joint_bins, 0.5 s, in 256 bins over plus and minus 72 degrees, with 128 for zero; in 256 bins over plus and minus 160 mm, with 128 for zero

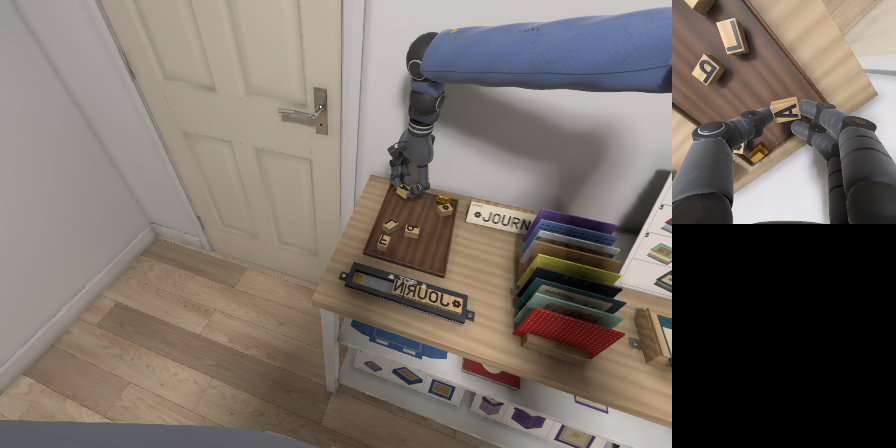R joints 101 1 -113 73 -71 17 114, 848 145 67, 0 0 -100, 66 75 0, 27, tips 0 -25 176, 15 27 178, -15 21 177. Torso joints 669. Base. Camera 131 33 664, 61 29 -73, 43 -90 0

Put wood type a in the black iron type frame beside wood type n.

136 135 126 161 136 123 93 20 128 128 128 128 126 128 128 128 128 127 128 128 128
